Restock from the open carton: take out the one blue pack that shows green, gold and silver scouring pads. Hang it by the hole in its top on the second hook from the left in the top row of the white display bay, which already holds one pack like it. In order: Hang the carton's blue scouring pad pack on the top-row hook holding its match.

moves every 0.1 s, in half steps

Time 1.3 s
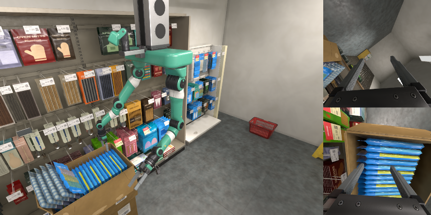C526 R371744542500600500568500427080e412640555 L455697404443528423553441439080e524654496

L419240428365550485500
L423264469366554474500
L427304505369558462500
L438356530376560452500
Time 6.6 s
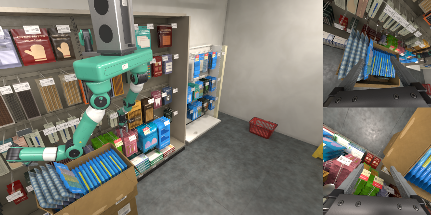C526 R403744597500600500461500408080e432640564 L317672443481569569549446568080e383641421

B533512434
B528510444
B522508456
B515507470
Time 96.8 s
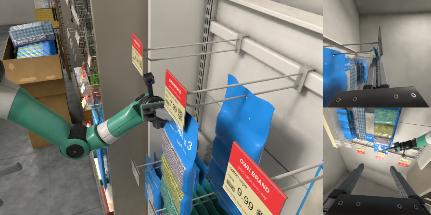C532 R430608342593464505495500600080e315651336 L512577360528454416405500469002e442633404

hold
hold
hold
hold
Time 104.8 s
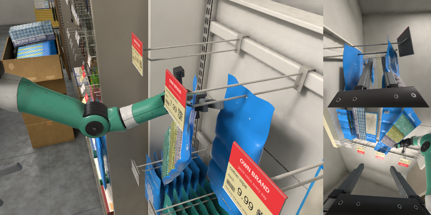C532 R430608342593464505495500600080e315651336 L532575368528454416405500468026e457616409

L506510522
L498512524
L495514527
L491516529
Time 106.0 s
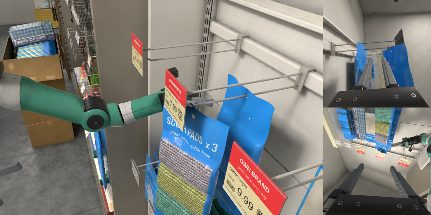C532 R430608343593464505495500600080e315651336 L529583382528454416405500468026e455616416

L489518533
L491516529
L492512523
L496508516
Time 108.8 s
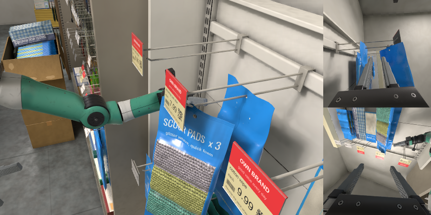C532 R430608342593464505495500600080e315651336 L527586387528454416405500468026e454615419

hold
hold
hold
hold
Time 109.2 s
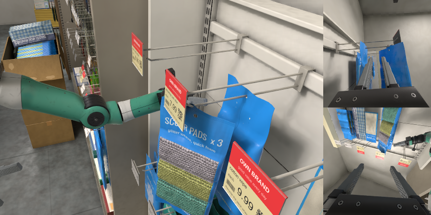C532 R430608342593464505495500600080e315651336 L527586387528454416405500468026e454615419

hold
hold
hold
hold
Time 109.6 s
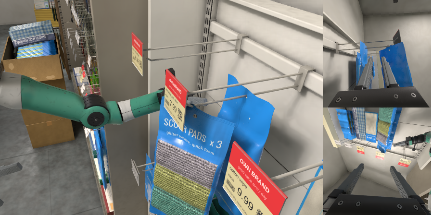C532 R430608342593464505495500600080e315651336 L527586387528454416405500468026e454615419

hold
hold
hold
hold
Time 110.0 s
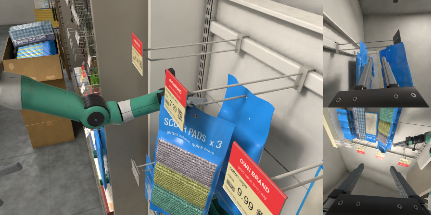C532 R430608342593464505495500600080e315651336 L527586387528454416405500468026e454615419

hold
hold
hold
hold
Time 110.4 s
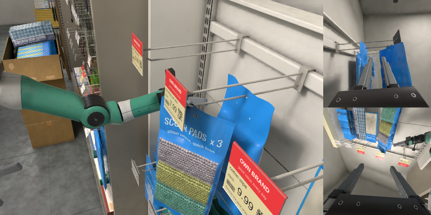C532 R430608342593464505495500600080e315651336 L527586387528454416405500468026e454615419

hold
hold
hold
hold
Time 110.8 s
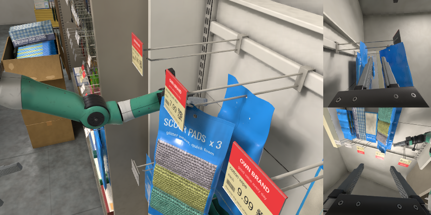C532 R430608342593464505495500600080e315651336 L527586387528454416405500468026e454615419

hold
hold
hold
hold
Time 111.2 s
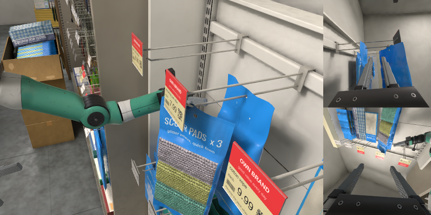C532 R430608342593464505495500600080e315651336 L527586387528454416405500468026e454615419

hold
hold
hold
hold
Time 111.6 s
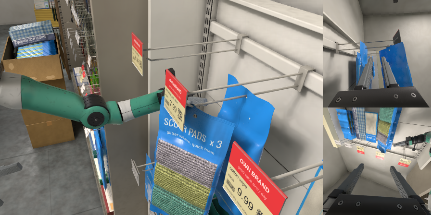C532 R430608342593464505495500600080e315651336 L527586387528454416405500468026e454615419

hold
hold
hold
hold
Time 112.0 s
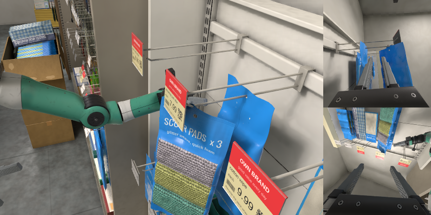C532 R430608342593464505495500600080e315651336 L527586387528454416405500468026e454615419

hold
hold
hold
hold
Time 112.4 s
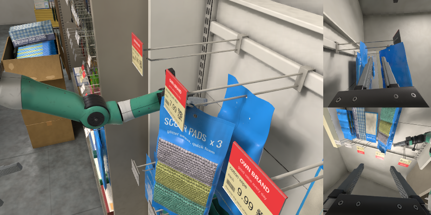C532 R430608342593464505495500600080e315651336 L527586387528454416405500468026e454615419

hold
hold
hold
hold
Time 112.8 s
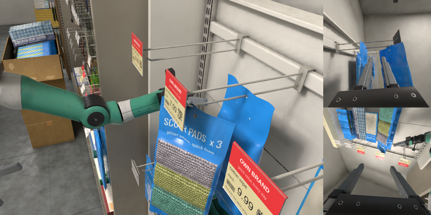C532 R430608342593464505495500600080e315651336 L527586387528454416405500468026e454615419

hold
hold
hold
hold
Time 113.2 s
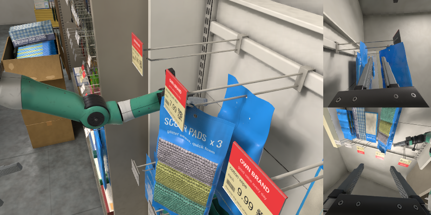C532 R430608342593464505495500600080e315651336 L527586387528454416405500468026e454615419

hold
hold
hold
hold
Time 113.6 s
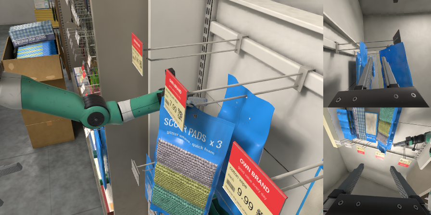C532 R430608342593464505495500600080e315651336 L527586387528454416405500468026e454615419

hold
hold
hold
hold
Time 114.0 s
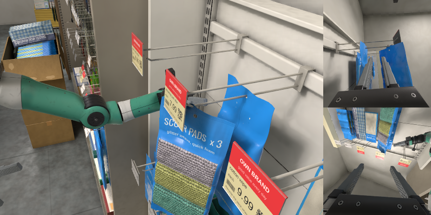C532 R430608342593464505495500600080e315651336 L527586387528454416405500468026e454615419

hold
hold
hold
hold
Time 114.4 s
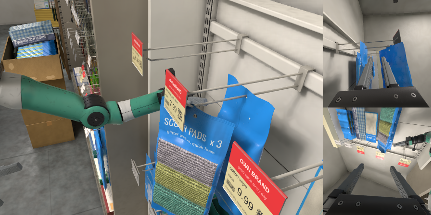C532 R430608342593464505495500600080e315651336 L527586387528454416405500468026e454615419

hold
hold
hold
hold
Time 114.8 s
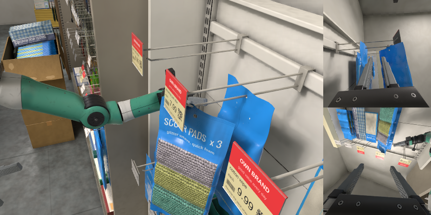C532 R430608342593464505495500600080e315651336 L527586387528454416405500468026e454615419

hold
hold
hold
hold
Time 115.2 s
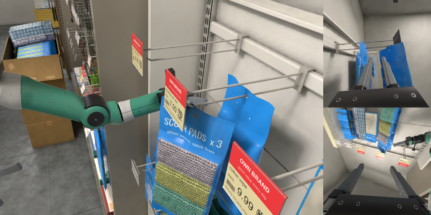C532 R430608342593464505495500600080e315651336 L527586387528454416405500468026e454615419

hold
hold
hold
hold
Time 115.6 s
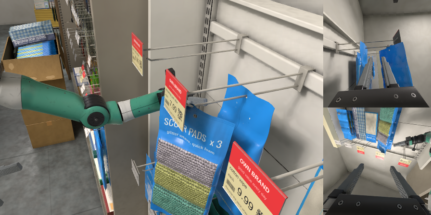C532 R430608342593464505495500600080e315651336 L527586387528454416405500468026e454615419

hold
hold
hold
hold
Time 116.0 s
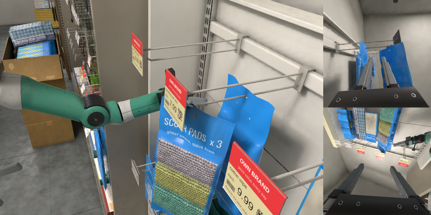C532 R430608342593464505495500600080e315651336 L527586387528454416405500468026e454615419

hold
hold
hold
hold
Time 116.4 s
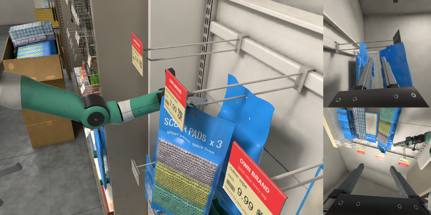C532 R430608342593464505495500600080e315651336 L527586387528454416405500468026e454615419

hold
hold
hold
hold
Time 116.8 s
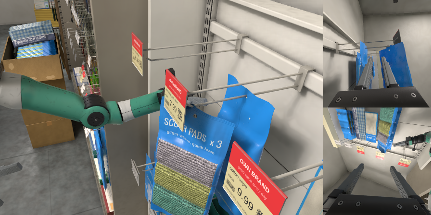C532 R430608342593464505495500600080e315651336 L527586387528454416405500468026e454615419

hold
hold
hold
L483508498504494502500
L466518495505488503524
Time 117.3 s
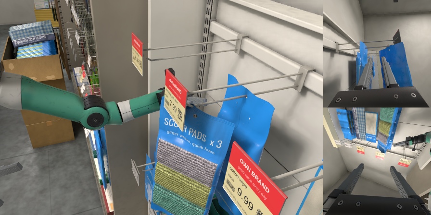C532 R430608343593464505495500600080e315651336 L526586387529455416406500467026e453616418

L443528492509480505500
L428536491511474506540
L416540487512468507540
L409542483512462507529
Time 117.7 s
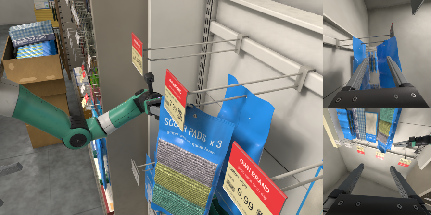C532 R430608343593464505495500600080e315651336 L515592385543461419411499454064e439633415

L411542479512460507500
L417540478511458506500
L422540476511458506500
L426540474508458507500
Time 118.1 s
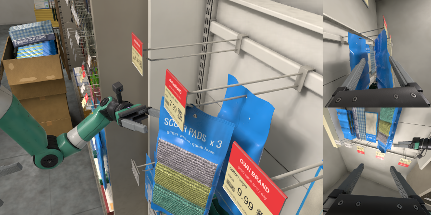C532 R430608342593464505495500600080e315651336 L502599382563468429425499434072e418647406

L432538470508458507500
L447534464508458507500
L486520449510460507500
L529506434508466507500
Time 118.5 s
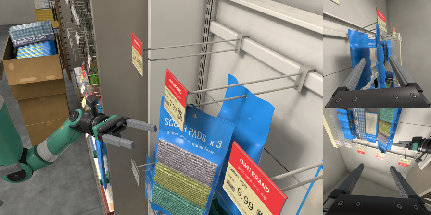C532 R430608342593464505495500600080e315651336 L496604375579475444442499418072e398651396

L567488427504476505500
L586478428504486502500
L590474435
L587474444
